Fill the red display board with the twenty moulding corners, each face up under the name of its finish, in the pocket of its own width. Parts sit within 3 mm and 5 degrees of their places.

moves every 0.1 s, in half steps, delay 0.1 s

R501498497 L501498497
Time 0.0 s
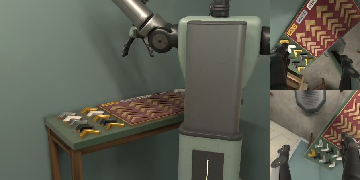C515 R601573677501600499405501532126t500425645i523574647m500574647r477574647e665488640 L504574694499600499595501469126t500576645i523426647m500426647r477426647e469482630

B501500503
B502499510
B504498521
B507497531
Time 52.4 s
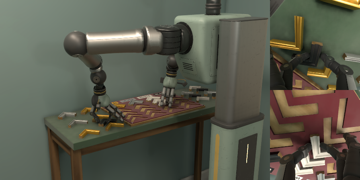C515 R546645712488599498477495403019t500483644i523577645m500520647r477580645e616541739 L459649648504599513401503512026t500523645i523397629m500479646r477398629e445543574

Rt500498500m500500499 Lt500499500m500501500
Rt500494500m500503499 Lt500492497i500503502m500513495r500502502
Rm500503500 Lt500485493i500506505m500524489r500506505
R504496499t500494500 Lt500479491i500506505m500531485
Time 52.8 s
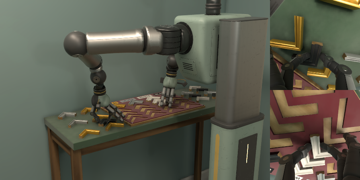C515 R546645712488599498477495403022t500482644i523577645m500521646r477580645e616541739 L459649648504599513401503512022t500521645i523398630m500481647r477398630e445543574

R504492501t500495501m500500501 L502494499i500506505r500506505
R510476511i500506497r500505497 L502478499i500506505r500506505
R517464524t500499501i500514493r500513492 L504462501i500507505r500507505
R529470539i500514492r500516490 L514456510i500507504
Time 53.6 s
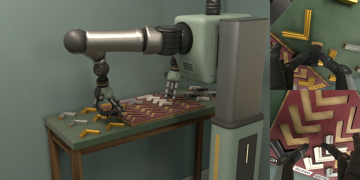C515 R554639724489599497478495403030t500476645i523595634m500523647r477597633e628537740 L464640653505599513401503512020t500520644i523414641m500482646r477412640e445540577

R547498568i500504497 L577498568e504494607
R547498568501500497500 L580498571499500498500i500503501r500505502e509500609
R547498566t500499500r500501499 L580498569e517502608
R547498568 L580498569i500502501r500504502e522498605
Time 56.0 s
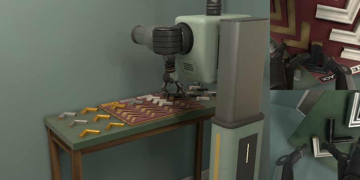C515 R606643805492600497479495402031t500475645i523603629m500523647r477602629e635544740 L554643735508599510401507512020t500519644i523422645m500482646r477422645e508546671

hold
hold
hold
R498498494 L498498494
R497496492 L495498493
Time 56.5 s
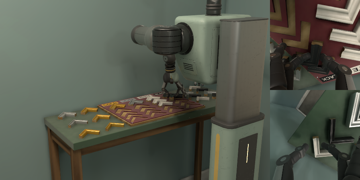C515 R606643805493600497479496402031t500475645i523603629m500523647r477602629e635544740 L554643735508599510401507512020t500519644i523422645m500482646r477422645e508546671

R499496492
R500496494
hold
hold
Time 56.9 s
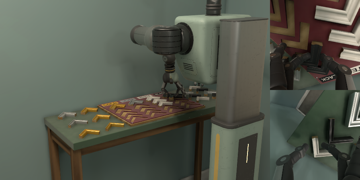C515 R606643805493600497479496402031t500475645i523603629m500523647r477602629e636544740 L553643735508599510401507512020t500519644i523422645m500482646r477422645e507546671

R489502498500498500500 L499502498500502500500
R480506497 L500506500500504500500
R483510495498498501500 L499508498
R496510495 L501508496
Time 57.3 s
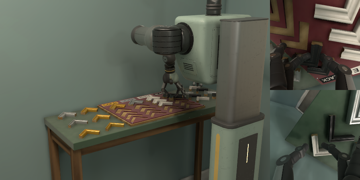C515 R603644805492600497480495402031t500475645i523603629m500523647r477602629e633544740 L554644735508599510401507514020t500519644i523422645m500482646r477422645e508547671

R501510496 L499504498501500502500
R501512496 L498502501503500501500
R501512496 L499502498506500504500
R501508496 L501504496508500506500
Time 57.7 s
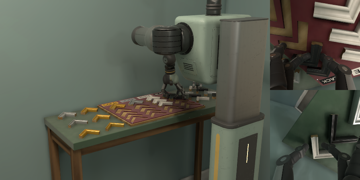C515 R603647805492600496480495402031t500475645i523603629m500523647r477602629e631547740 L553646735508599511401506514020t500519644i523422645m500482646r477422645e508548671

hold
R501498496
hold
hold
R501498496503500501500t500504500m500496500 Lt500490497m500516494
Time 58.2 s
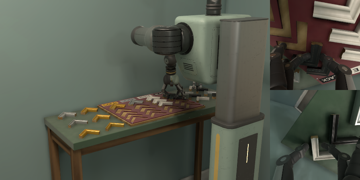C515 R603648805492600496480495402031t500475645i523603629m500523647r477602629e630548740 L553646735505599514401503514020t500519644i523422645m500482646r477422645e508548671

Rt500505500m500494500 L499500496t500499500m500501500
R501496496501500502500t500505500 Lt500501500m500499500
R499496496t500505500m500494500 L499500496t500501500
Rt500505500m500494500 Lt500501500
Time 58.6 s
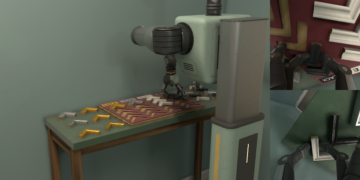C515 R603648805491600497480495402022t500479645i523603629m500519647r477602629e632548740 L553646735505599514401503514023t500520644i523422645m500480647r477422645e507547671

Rt500505500m500494500 Lt500502500m500500499
Rt500501500m500498500 Lt500505500m500497499
Rt500507497i500498501m500487494r500498502 Lt500506500
Rt500515493i500495504m500476488r500496504 L499496496t500506500
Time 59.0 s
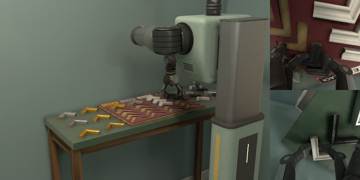C515 R603648805491600497480495402015t500482645i523603629m500515648r477602629e632548740 L554646735505599514401503514025t500521644i523422645m500478646r477422645e507548671

R501494496t500521490i500494505m500469482r500494505 L496490495t500505500
R500480494i500494505m500470484r500494505 L482476491t500503501i500495498m500499501r500495498
R499462492i500494505r500494505 L464464483t500500501i500486493r500486493e465472491
R494454483i500493505m500470484r500494505 L439470471500502500500i500486492r500484490
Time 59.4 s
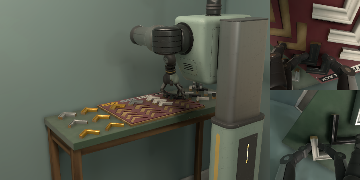C515 R603647805491600497481495402012t500484644i523597634m500513646r477597634e633547740 L552644735505599514401503514033t500527644i523421645m500476646r477421645e505546670

R487456470i500493504r500493505 L421484462i500488492r500485489
R479474452497502499500i500493504 L407494459i500492494r500488491
R472490438i500493504 L400498457i500490492
R466496427i500493504r500496502 L395498454500502500500r500495496
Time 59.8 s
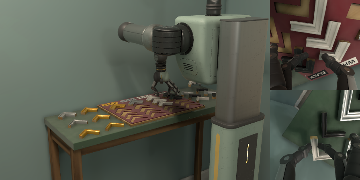C515 R601639799491600497480495402012t500484644i523588640m500513646r477590639e640541739 L536640728505599514401503515033t500526645i523405636m500475647r477402633e489542664

R464496422i500493504r500496502 L395498454t500501500
R463498420i500494503r500496502 L395498454e434486445
R463498420r500495502 L395498454498502501500i500499499e442484444
R463500420e508504497 L397498456i500499499e448490442
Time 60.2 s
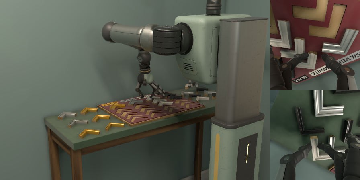C515 R593639783492600497480495402012t500484644i523580644m500513646r477585642e649539738 L513640718506599514401503516033t500527645i523398630m500475647r477398630e472540651

R465502419497500499500i500498501r500495502 L394500453e449494440
R459494421 L395496454
R462498418 L397500454501502502500
R463498420 L395500454
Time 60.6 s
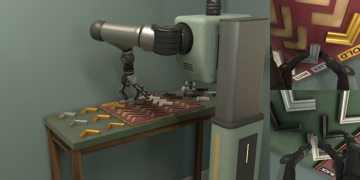C515 R585639766493600496480495402012t500484644i523578645m500513646r477580644e651539737 L491640709506599513401504517034t500527645i523398629m500475647r477398630e460537637

R464498422497500499500 L397498456
R464498422 L397498456498500501500
R463498420 L395498454498502501500e480492456
R464498422498500501500 L397498456e483492459
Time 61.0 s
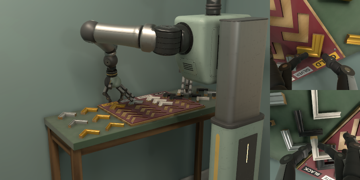C515 R577639749494600495480494402012t500484644i523577645m500513646r477579644e649540738 L468640700505599513402503518034t500527645i523398629m500475647r477398630e453537624

R464498422e464502506 L397498456e487494464
R463500420e458500506 L397498454e488498466
R463498420497498499500 L395496454501502502500
R464498422 L397498456
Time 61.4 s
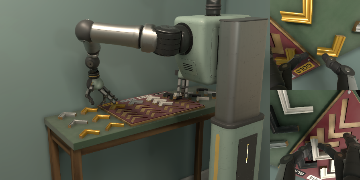C515 R569639732494600495480494402012t500484644i523577645m500513646r477579644e642540739 L445640690506599512402503519034t500527645i523398629m500475647r477398630e449535614

R464500423498500501500 L400500457
R464500422 L397498456498502501500
R466498423498500501500 L402498456e501520508
R468500428 L409500460
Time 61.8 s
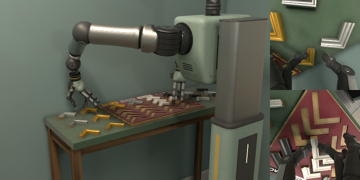C515 R561639715494600494480493402012t500484644i523577645m500513646r477579644e631542740 L422640681506599512402503520034t500527645i523398629m500475647r477398630e448536610

R472504440497500499500 L422506464
R482512455 L445512477
R491518474e471510495 L469518485e508532523
R498514488 L489512493499500503500
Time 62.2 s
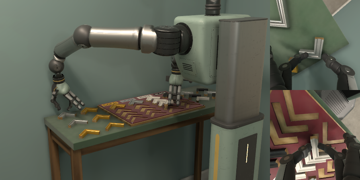C515 R555640702495600493480492402012t500484644i523577645m500513646r477579644e620545739 L405642673506599512402504521034t500527645i523398629m500475647r477398630e448540613

hold
hold
L506498498
L504498499
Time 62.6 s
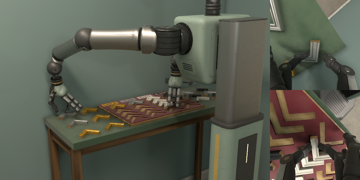C515 R554642701495600493480492402012t500484644i523577645m500513646r477579644e618545739 L403644673505599511402503521034t500527645i523398629m500475647r477398630e449543614

hold
R503498503
R504498505
hold
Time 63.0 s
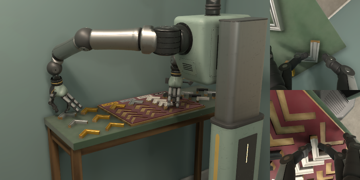C515 R554642701495600492480492402012t500484644i523577645m500513646r477579644e618545739 L403644673505599511402503521034t500527645i523398629m500475647r477398630e449543614

hold
hold
R504508499501502502500 L504506501
R504516501499502503500 L506514500
R503512503499502503500 L506518500
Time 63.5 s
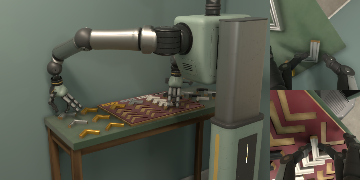C515 R554643702495600493480492402012t500484644i523577645m500513646r477579644e619546739 L403644673505599511402503521034t500527645i523398629m500475647r477398630e449544615

R501504502501502504500 L504516501
R502504499506500504500 L504512501
R505506496508500506500 L504508499
R505504496508500506500 L504504499
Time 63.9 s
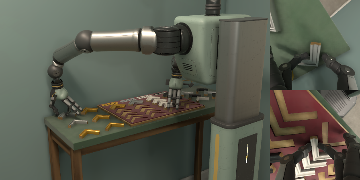C515 R554645702492600494479492403012t500484644i523577645m500513646r477579644e620547739 L403648673505599511402503521034t500527645i523398629m500475647r477398630e449546616

hold
hold
hold
hold
hold
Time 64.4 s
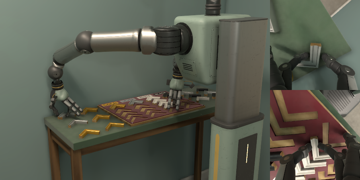C515 R554645702490599498479496402012t500484644i523577645m500513646r477579644e620547739 L403649673505599511402503521034t500527645i523398629m500475647r477398630e449547616

L506496500
L506494500
hold
hold
L504498499
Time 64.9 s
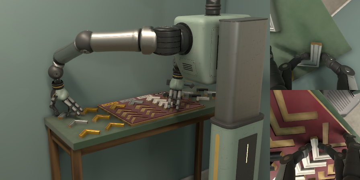C515 R554645702490599498479496402012t500484644i523577645m500513646r477579644e620547739 L404649673505599511402503521034t500527645i523398629m500475647r477398630e449546616

Rt500517493m500472486r500499501 Lt500499500
Rt500508497m500487495r500499500 L504498499502500499500t500496500m500504500
R504502499t500499500m500499500r500500499 L501500497t500495500m500505500
Rm500500499r500501500 L501500497502500499500t500495500m500505500
Rt500499500m500500499r500501500 L502498499t500495500m500505500
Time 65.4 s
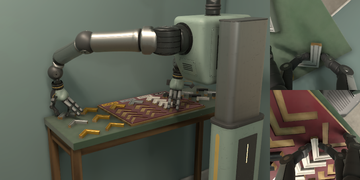C515 R554645702490599498479496402014t500483644i523577645m500515647r477578644e620547739 L403649673506599512402503521027t500524645i523398629m500479647r477398630e449547615

Rt500499500m500500499 Lt500495500m500505500
Rt500497500m500501500 Lt500498500m500503499
R504500499t500492501i500505498m500505500r500504498 Lt500491497i500504503m500515494r500501501
Rt500489501i500514492m500507500r500513493 Lt500483493i500506505m500526488r500504504
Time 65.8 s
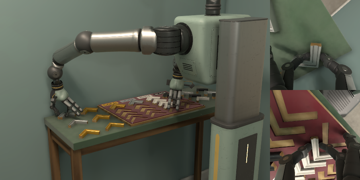C515 R554645702490599498479496402017t500483643i523578645m500517647r477579644e620547739 L403649673506599513402503521023t500521645i523398629m500481647r477398630e449547615

R502498499t500488502i500514492r500514492 Lt500480491i500506505m500530485r500507506
R503496501t500489501i500513491m500503500r500513491 L504496499t500480491i500506505r500507506
R503482501t500492501i500512491r500512491 L504484499t500479491i500506505m500531485r500507505
R502466499t500497501i500510493r500509493 L504466499i500507505r500506504
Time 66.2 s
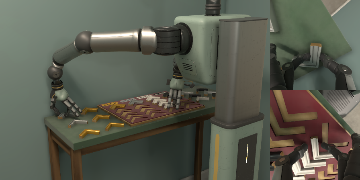C515 R555644702490599497479495402034t500472645i523593636m500523647r477594636e620547739 L403649673506599513402503521020t500520644i523405635m500482646r477405636e449547615

R510468503t500503500 L513456502t500480492i500507504r500505503
R522480514t500505500i500504497r500503498 L529456505i500506504r500506504
R540490528t500505500 L553466511i500506504r500506504
R557496541 L572482519i500506503r500505503
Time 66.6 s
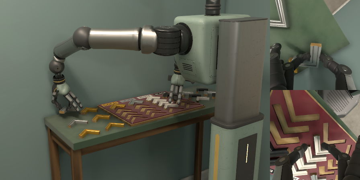C515 R557639704490599498479496402033t500473645i523602629m500523647r477602629e623544740 L407641674506599513402503521020t500520644i523413641m500482646r477412641e448542611

R571498551e586490497 L589494524499500498500i500503501r500502501
R578498557 L599496527
R578498557 L600498526499500498500i500503501r500501500
R579500557 L600498526i500505502r500502501e503496509
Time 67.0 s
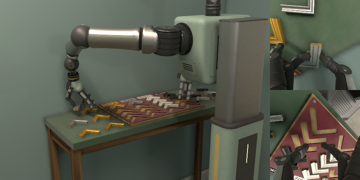C515 R572639715490599497479495402031t500475645i523603629m500523647r477603629e642542739 L426639680506599512402504521020t500520644i523417643m500482646r477416643e446540606

R578500557e584496474 L600500526497502499500
R578498557502500499500e581494471 L600498526r500503501
R578498559e578494468 L600498526499500498500
R579500557 L598500525499500496500
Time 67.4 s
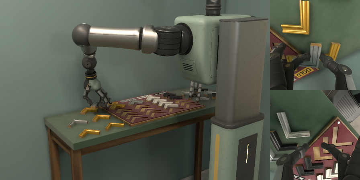C515 R589639728489599498479495402031t500475645i523603629m500523647r477603629e663541733 L448639685506599511402504521020t500520644i523422645m500482646r477419644e447538609

R579498557 L601498528r500503501
R579500555 L600500526
R578500557 L600498526499500498500
R578498557502500499500 L598500525
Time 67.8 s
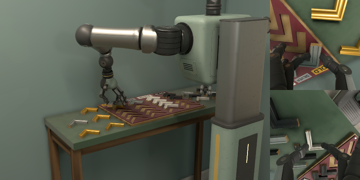C515 R606639741489599498479495402031t500475645i523603629m500523647r477603629e679542725 L470640691508599511402505521020t500520644i523422645m500482646r477422645e449540616

R577498556 L598500525499502498500
R577498556 L598498525
R571500551 L591500523499500498500
R565504545 L583504519e528506556
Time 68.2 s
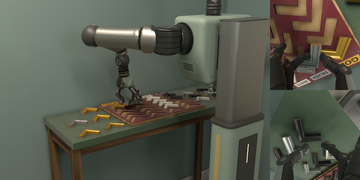C515 R622639754489599498479496402031t500475645i523603629m500523647r477603629e688543718 L491640697508599510403506522020t500520644i523422645m500482646r477422645e454542627

R548512534 L560510515e524506544
R531518521 L538518510
R513514508501500497500 L518516502
R503506501 L506506498
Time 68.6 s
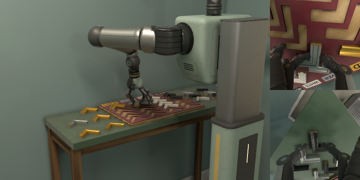C515 R632642761489599498479496402031t500475645i523603629m500523647r477603629e690544715 L503643701509599509403507522020t500520644i523422645m500482646r477422645e459544636

R499500498502500499500
hold
hold
hold
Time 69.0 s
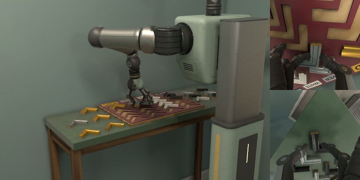C515 R632643761489599499479497402031t500475645i523603629m500523647r477603629e690544715 L503643701509599509403507522020t500520644i523422645m500482646r477422645e460544636

R499498496
R496496495 L495500498
R496496495
hold
hold
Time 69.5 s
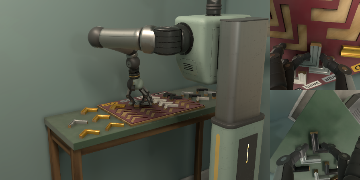C515 R632642761489599499479497402031t500475645i523603629m500523647r477603629e690544715 L502643701509599509403507522020t500520644i523422645m500482646r477422645e459544636

L501500496
R499506498 L501508496
R497516499500498500500 L499514496500498500500
R499520498 L497510499
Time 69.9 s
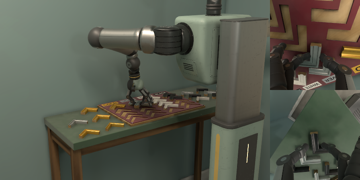C515 R631644761489599499479497402031t500475645i523603629m500523647r477603629e690544716 L503645700509599509403507522020t500520644i523422645m500482646r477422645e459545636

R499516498 L498504501503500501500
R501512497 L499504498506500504500
R501508496 L501504496508500506500
R499504498
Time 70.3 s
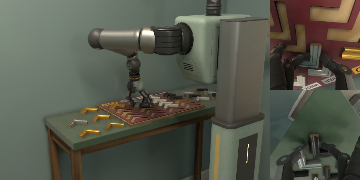C515 R631648761489599498480496402031t500475645i523603629m500523647r477603629e689545717 L502646701507599512402504521019t500519644i523422645m500482646r477422645e459546636

hold
hold
hold
R499496496t500502500m500498500 Lt500485494m500524489
R497494497501500502500t500505500m500495500 L501502496t500495498m500509497
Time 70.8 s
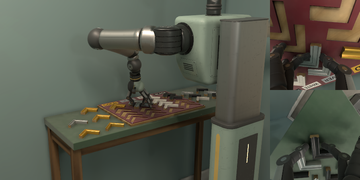C515 R631648761489599499480496402031t500475645i523603629m500523647r477603629e689545717 L502646701506599514402503521019t500519644i523422645m500482646r477422645e459546635

Rt500505500 Lt500501500m500500501
Rt500505500m500495500 Lm500499500
Rt500505500m500495500 Lt500501500
Rt500505500m500495500 Lt500501500m500500499
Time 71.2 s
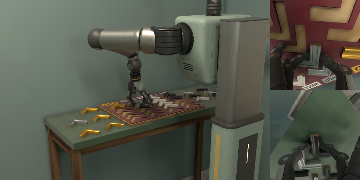C515 R631648761488599499480496402021t500480645i523603629m500519647r477603629e689545716 L503646701506599514402503521023t500520644i523422645m500480647r477422645e459546635

Rt500504498m500493497 L499500496t500504500m500498499
Rt500512495i500497503m500482492r500497503 Lt500507501i500492496m500496500r500492496
Rt500519491i500494505m500471485r500494505 L499498496t500508501i500486493m500495500r500486492
R501496497t500520490i500492506m500470484r500493506 L497492497t500508501i500486492m500497500r500486492
